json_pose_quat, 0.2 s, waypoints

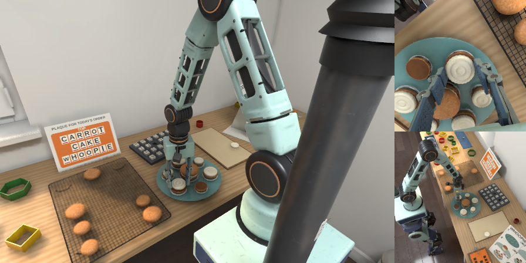R 395 15 56, 1 0 -100, 35 94 1, 54. Base. Camera -157 360 647, 69 -53 -50, -59 -80 3
{"arm": {"position": [0.395, 0.015, 0.056], "rotation": [0.003, 0.177, 0.984, 0.003], "gripper": 0.054}, "base": [0.000, 0.000, 0.000]}

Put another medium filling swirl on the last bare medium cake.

{"arm": {"position": [0.395, 0.015, 0.050], "rotation": [0.004, 0.183, 0.983, 0.000], "gripper": 0.052}}
